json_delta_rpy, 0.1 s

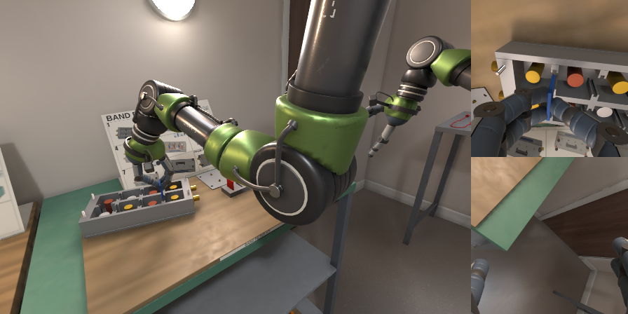R 395 -221 186, 67 -7 -74, 63 -48 62, 126, tips 0 -75 146, 12 74 147, -12 74 147. L 515 409 118, 26 -13 -95, 12 99 -11, 0, tips 0 8 144, 12 -8 146, -12 -7 146. Base. Camera -70 411 404, 86 -34 -38, -39 -92 -6

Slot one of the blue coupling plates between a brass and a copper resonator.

{}
